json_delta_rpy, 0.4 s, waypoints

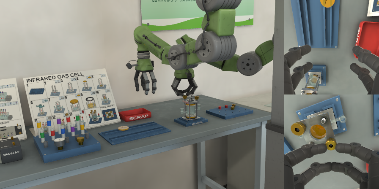R 521 44 132, 13 -3 -99, 28 96 1, 13, tips 18 -15 131, 18 14 131, -18 5 130, -18 -6 130. L 562 233 179, 0 0 -100, 100 -1 0, 74, tips 19 45 146, 18 -45 147, -18 -45 146, -18 45 146. Base. Camera -702 881 467, 87 -44 -21, -46 -89 -5

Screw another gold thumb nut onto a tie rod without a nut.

{"right": {"position": {"x": -11.8, "y": -14.1, "z": -2.2}, "rotation": {"roll": -0.2, "pitch": 0.0, "yaw": -56.0}, "grip": 0.00, "thumb": {"thumb_x": 0.2, "thumb_y": 8.7, "thumb_z": -5.2}, "index": {"index_x": 0.0, "index_y": -14.5, "index_z": -8.1}, "middle": {"middle_x": 0.0, "middle_y": -10.6, "middle_z": -6.5}, "ring": {"ring_x": 0.0, "ring_y": 10.7, "ring_z": -6.5}}, "left": {"position": {"x": 0.0, "y": -0.3, "z": 0.2}, "rotation": {"roll": 0.1, "pitch": 0.0, "yaw": 0.0}, "thumb": {"thumb_x": 0.0, "thumb_y": 0.2, "thumb_z": 0.0}, "index": {"index_x": 0.0, "index_y": -0.3, "index_z": 0.0}, "middle": {"middle_x": 0.0, "middle_y": -0.4, "middle_z": 0.0}, "ring": {"ring_x": 0.0, "ring_y": 0.6, "ring_z": 0.0}}, "base": {"forward": -0.2, "left": 0.0, "turn_left": 0.0}}
